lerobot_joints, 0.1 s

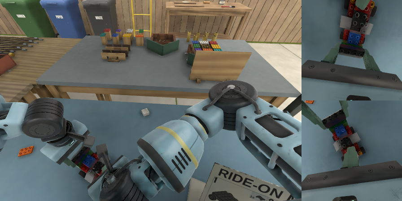R joints 108 2 -108 122 31 -79 -89, 354 118 832, 50 41 -77, 64 -77 1, 0. L joints 127 49 -114 124 85 -72 -49, 412 208 843, 1 0 -100, -83 56 -1, 63. Torso joints 390. Base. Head -7 46. Camera 200 -10 1295, 69 -8 -72, -12 -99 0
{"right_j1.pos": 108.1, "right_j2.pos": 1.5, "right_j3.pos": -108.4, "right_j4.pos": 122.0, "right_j5.pos": 30.6, "right_j6.pos": -78.8, "right_j7.pos": -88.6, "right_grip.pos": 0, "left_j1.pos": 126.8, "left_j2.pos": 48.7, "left_j3.pos": -113.8, "left_j4.pos": 124.2, "left_j5.pos": 84.8, "left_j6.pos": -72.2, "left_j7.pos": -48.9, "left_grip.pos": 57, "t1.pos": 390.4, "forward.pos": 0.0, "left.pos": 0.0, "turn_left.pos": 0.0, "pan.pos": -6.9, "tilt.pos": 45.8}

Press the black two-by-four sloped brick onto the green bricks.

{"right_j1.pos": 108.1, "right_j2.pos": 1.5, "right_j3.pos": -108.4, "right_j4.pos": 122.0, "right_j5.pos": 30.5, "right_j6.pos": -78.8, "right_j7.pos": -88.5, "right_grip.pos": 1, "left_j1.pos": 126.7, "left_j2.pos": 48.7, "left_j3.pos": -113.9, "left_j4.pos": 124.2, "left_j5.pos": 84.6, "left_j6.pos": -72.1, "left_j7.pos": -49.2, "left_grip.pos": 48, "t1.pos": 390.4, "forward.pos": 0.0, "left.pos": 0.0, "turn_left.pos": 0.0, "pan.pos": -6.8, "tilt.pos": 45.7}
